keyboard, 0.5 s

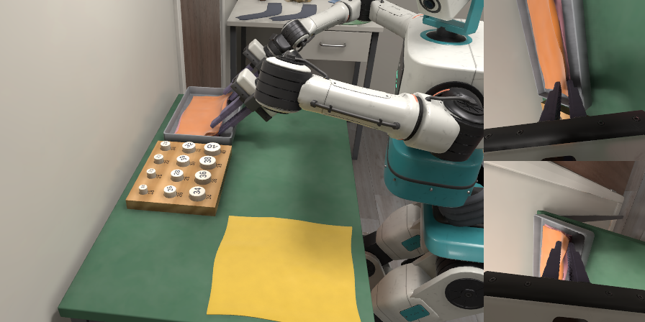R -33 583 1255, -71 71 0, 70 71 -9, 14. L -59 582 1050, -69 71 16, 70 70 -9, 14. Base. Camera 1468, 0 55 83, 100 0 0

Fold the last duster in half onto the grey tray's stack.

R> d16 r17 s2 L> d16 r17 s2
